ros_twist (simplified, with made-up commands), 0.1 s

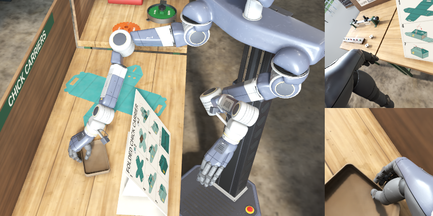R 625 -311 881, 0 0 -100, 93 -37 0, 14, tips 15 30 124, 21 57 126, 4 61 125, -12 64 121, -28 62 109. L 420 189 1097, 0 0 -100, -100 0 0, 96, tips 15 12 123, 21 -106 124, 4 -106 125, -13 -107 122, -28 -104 102. Base. Camera 1146 629 2199, -52 -49 -70, -71 71 3

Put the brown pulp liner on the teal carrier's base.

right_twist: {linear: {x: 0.000, y: 0.000, z: 0.000}, angular: {x: 0.00, y: 0.00, z: 0.00}}
right_gripper: {position: 0.005}
right_thumb: {thumb_x: 0.000, thumb_y: 0.022, thumb_z: 0.000}
right_index: {index_x: 0.000, index_y: -0.010, index_z: 0.008}
right_middle: {middle_x: 0.000, middle_y: -0.015, middle_z: 0.000}
right_ring: {ring_x: 0.000, ring_y: -0.012, ring_z: 0.000}
right_little: {little_x: 0.000, little_y: -0.015, little_z: 0.000}
left_twist: {linear: {x: 0.000, y: 0.000, z: 0.000}, angular: {x: 0.00, y: 0.00, z: 0.00}}
left_gripper: {position: 0.096}
left_thumb: {thumb_x: 0.000, thumb_y: 0.000, thumb_z: 0.000}
left_index: {index_x: 0.000, index_y: 0.000, index_z: 0.000}
left_middle: {middle_x: 0.000, middle_y: 0.000, middle_z: 0.000}
left_ring: {ring_x: 0.000, ring_y: 0.000, ring_z: 0.000}
left_little: {little_x: 0.000, little_y: 0.000, little_z: 0.000}
cmd_vel: {linear: {x: 0.000, y: 0.000}, angular: {z: 0.00}}
